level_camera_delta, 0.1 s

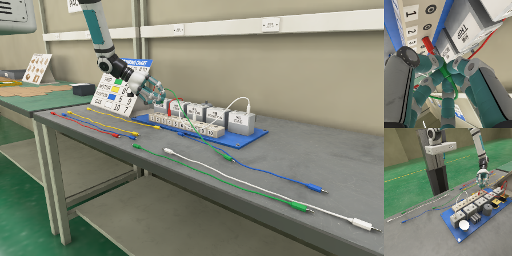R -125 181 1044, 84 55 3, 54 -84 5, 13, tips 0 -24 145, 11 -5 146, 7 7 145, -5 8 145, -10 -4 147. Camera 302, 0 29 96, 100 -2 0

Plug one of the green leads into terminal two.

R504522506501499498503t500520488i468512472m480475474r519474474l535513470
